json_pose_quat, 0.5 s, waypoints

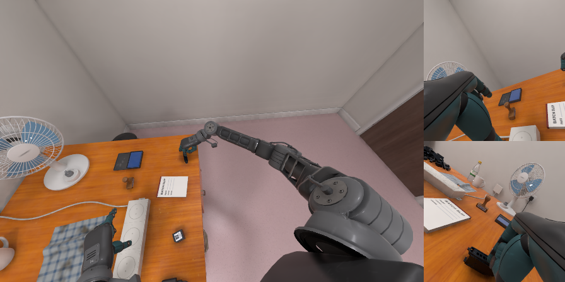R 584 -273 789, 17 32 -93, 54 76 36, 0, tips 21 44 80, 18 46 124, 6 44 74, -10 40 66. L 454 98 964, 36 -22 -91, -87 28 -41, 67, tips 15 9 124, 15 -104 124, 6 -43 75, -10 -41 66. Base. Head -50 54. Camera 208 -56 1484, 37 -45 -81, -77 -64 0
{"right": {"position": [0.584, -0.273, 0.789], "rotation": [0.033, 0.294, 0.938, 0.181], "gripper": 0.000, "thumb": [0.021, 0.044, 0.080], "index": [0.018, 0.046, 0.124], "middle": [0.006, 0.044, 0.074], "ring": [-0.010, 0.040, 0.066]}, "left": {"position": [0.454, 0.098, 0.964], "rotation": [0.083, -0.566, 0.796, -0.199], "gripper": 0.067, "thumb": [0.015, 0.009, 0.124], "index": [0.015, -0.104, 0.124], "middle": [0.006, -0.043, 0.075], "ring": [-0.010, -0.041, 0.066]}, "base": [0.000, 0.000, 0.000], "head": [-0.880, 0.950]}

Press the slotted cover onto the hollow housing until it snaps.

{"right": {"position": [0.583, -0.272, 0.806], "rotation": [0.028, 0.294, 0.941, 0.168], "index": [0.020, 0.036, 0.119]}, "left": {"position": [0.452, 0.098, 0.963], "rotation": [0.082, -0.566, 0.796, -0.198], "gripper": 0.071, "thumb": [0.015, 0.012, 0.123], "index": [0.015, -0.106, 0.124], "middle": [0.006, -0.043, 0.074]}}
